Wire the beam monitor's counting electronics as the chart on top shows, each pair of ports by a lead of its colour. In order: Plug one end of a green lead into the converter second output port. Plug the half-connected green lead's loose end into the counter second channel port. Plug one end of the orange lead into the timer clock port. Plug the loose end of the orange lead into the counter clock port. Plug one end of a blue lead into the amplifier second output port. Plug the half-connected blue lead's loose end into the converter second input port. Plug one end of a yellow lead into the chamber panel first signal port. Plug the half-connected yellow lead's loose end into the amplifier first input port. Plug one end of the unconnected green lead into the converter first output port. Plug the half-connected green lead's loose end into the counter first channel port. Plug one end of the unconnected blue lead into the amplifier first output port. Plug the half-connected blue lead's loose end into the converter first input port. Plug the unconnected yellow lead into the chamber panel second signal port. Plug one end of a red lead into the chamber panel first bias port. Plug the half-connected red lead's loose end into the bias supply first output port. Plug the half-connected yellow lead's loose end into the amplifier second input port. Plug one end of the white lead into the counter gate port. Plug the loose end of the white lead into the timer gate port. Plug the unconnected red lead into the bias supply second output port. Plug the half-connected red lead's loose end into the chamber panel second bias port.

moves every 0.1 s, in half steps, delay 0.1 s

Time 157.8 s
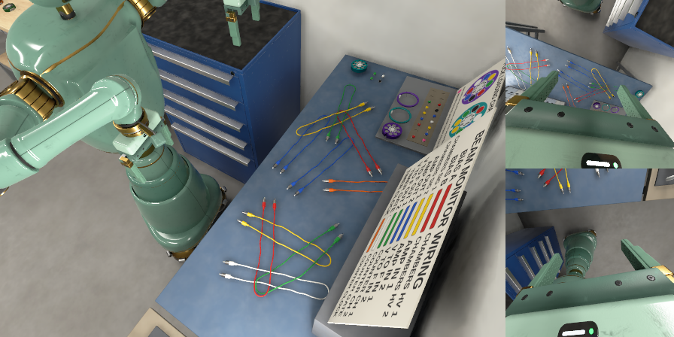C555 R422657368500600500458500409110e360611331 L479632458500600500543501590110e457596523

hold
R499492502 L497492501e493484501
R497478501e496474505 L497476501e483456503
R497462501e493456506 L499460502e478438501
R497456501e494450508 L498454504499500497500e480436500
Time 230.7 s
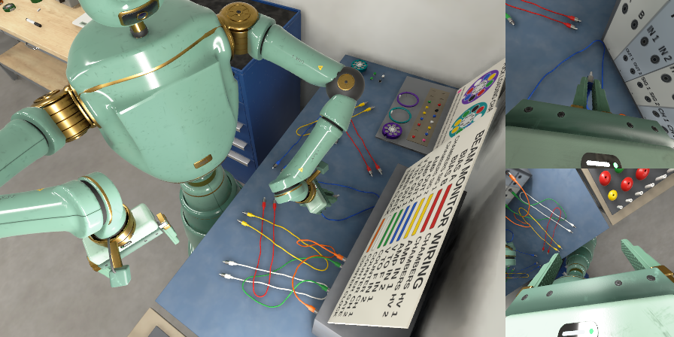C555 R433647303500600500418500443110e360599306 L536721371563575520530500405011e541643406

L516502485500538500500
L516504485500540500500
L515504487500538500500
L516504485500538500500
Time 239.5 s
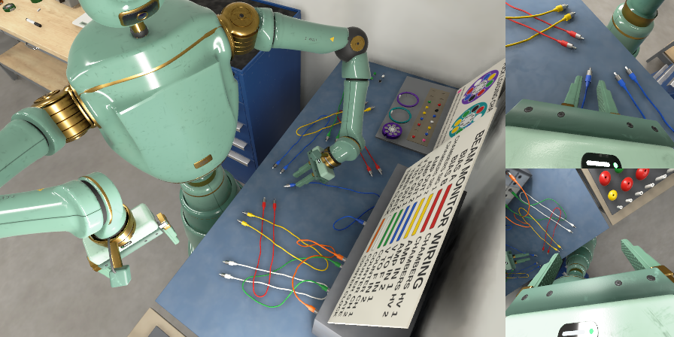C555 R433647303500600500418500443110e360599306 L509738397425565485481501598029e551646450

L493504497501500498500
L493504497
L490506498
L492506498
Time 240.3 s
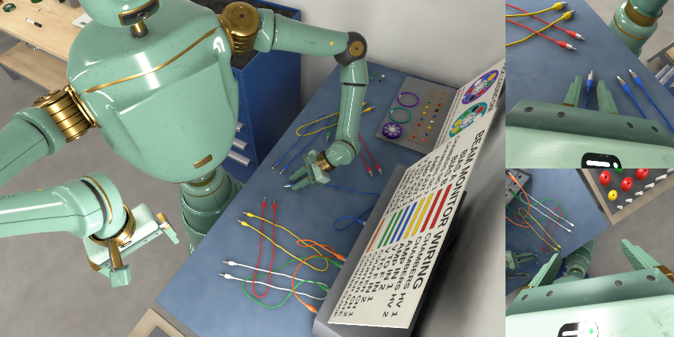C555 R433647303500600500418500443110e360599306 L506741395426566486481500598029e550648447

L494506499
L496508500
L497508501
L500506500
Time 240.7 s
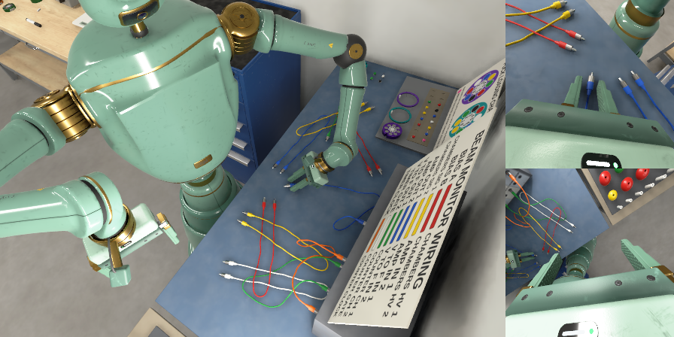C555 R433647303500600500418500443110e360599306 L505742395426565486481500598029e550650447

L500500500
hold
hold
hold
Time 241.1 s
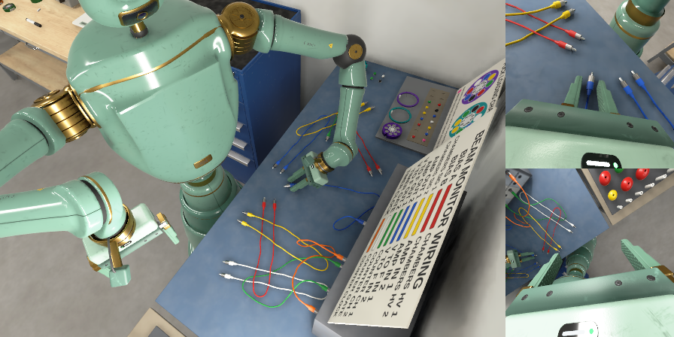C555 R433647303500600500418500443110e360599306 L505742395426565486481500598029e550650447

hold
hold
L500500500503500499472
hold
hold
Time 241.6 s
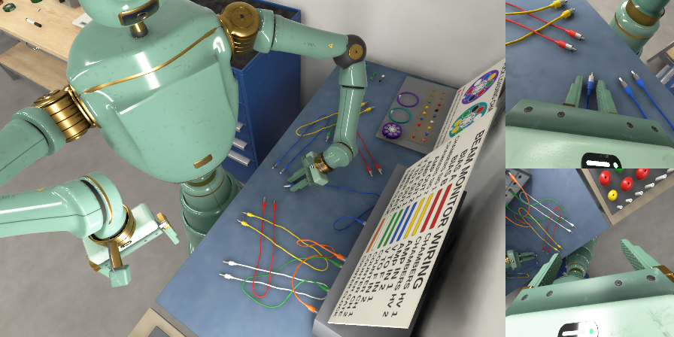C555 R433647303500600500418500443110e360599306 L505742395426566486481499598011e550649446

hold
hold
hold
L500476500500492500500
L501452498500484500500
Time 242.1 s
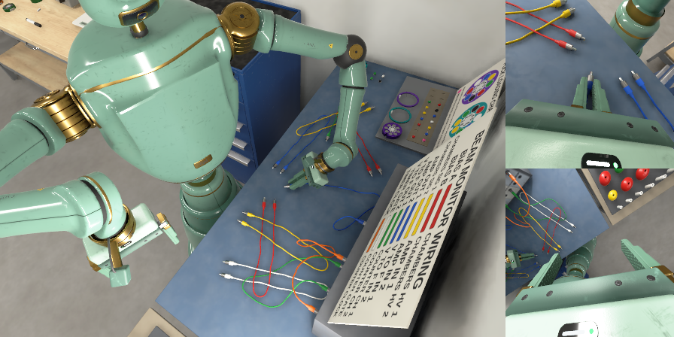C555 R433647303500600500418500443110e360599306 L505740395426566485479499598011e551648448

L501444485499474502500
L500448471499468502500
L502456459500464500500
L502466453498464499500
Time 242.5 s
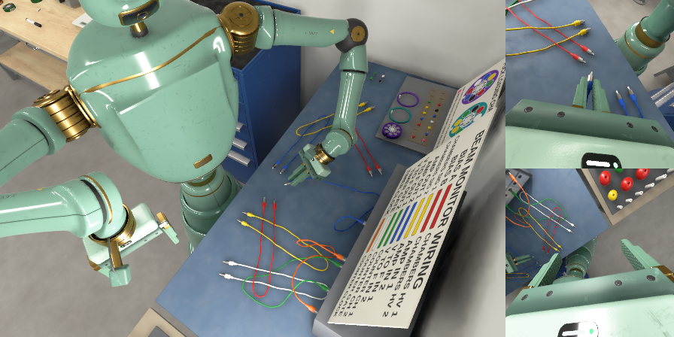C555 R433647303500600500418500443110e360599306 L506729390432566469458499591011e552642456

L503470451498464499500
L503472451498462499500
L502476453498462499500
L505476452500462500500
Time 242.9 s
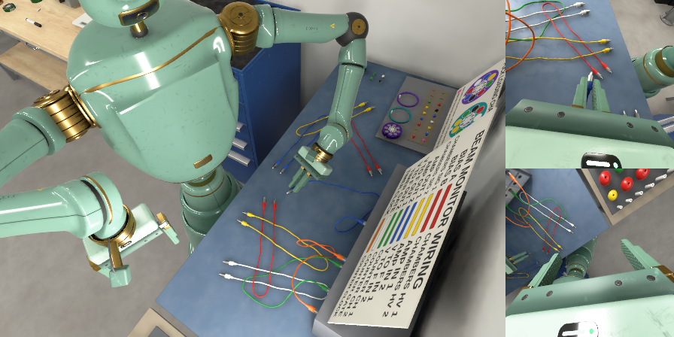C555 R433647303500600500418500443110e360599306 L507723379443566450434500575011e552639458

L505474452501464498500e508472473
L503474451499464497500e511460452
L505476452498464499500
L507476452498462499500
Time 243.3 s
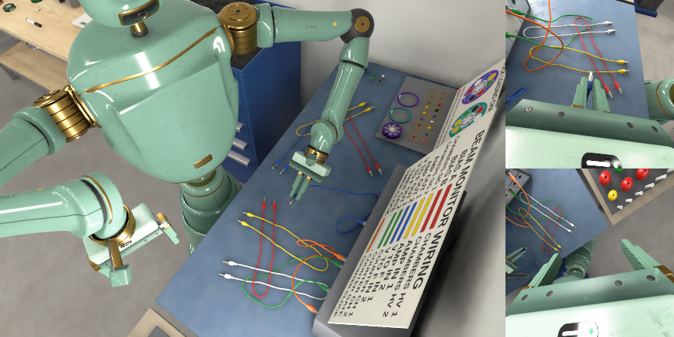C555 R433647303500600500418500443110e360599306 L507718368458565437416500555011e554632449

L507478452499462497500
L508480451499462497500e497470432
L505482452500464500500e494490451
L505482452500464500500e493504459
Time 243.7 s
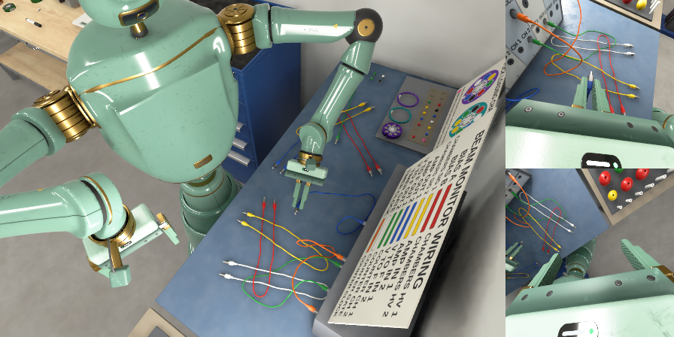C555 R433647303500600500418500443110e360599306 L509713358477565428404499529011e554625435

L502484453499464497500e492512461
L502486453499462497500e490520460
L503488451498462499500e489526462
L502490453498464499500e487534463
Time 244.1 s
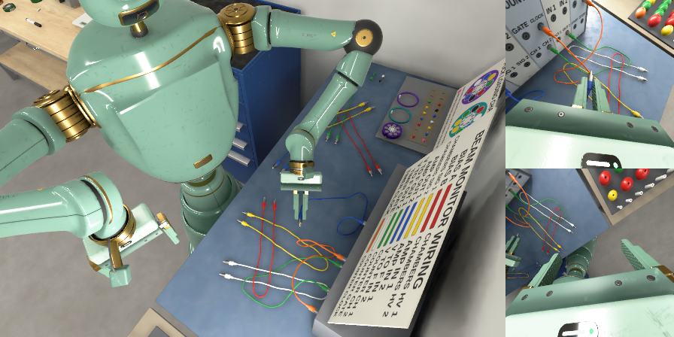C555 R433647303500600500418500443110e360599306 L510711348499566425400500502011e552629426

L502490453498462499500e485538462
L502490453498462499500e481542460
L504492453498464499500
L503494455499464502500
